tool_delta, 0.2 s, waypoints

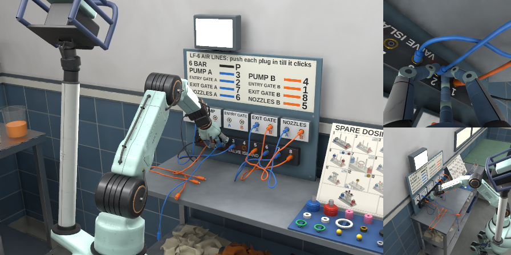R 90 715 1861, 36 79 49, -87 9 49, 5, tips 0 -24 144, 1 0 143, -7 -1 147. Base. Camera 1677, -1 32 95, 100 3 0

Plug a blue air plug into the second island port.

R497501504500500500533t500530483i467482463m540481457 B500500500
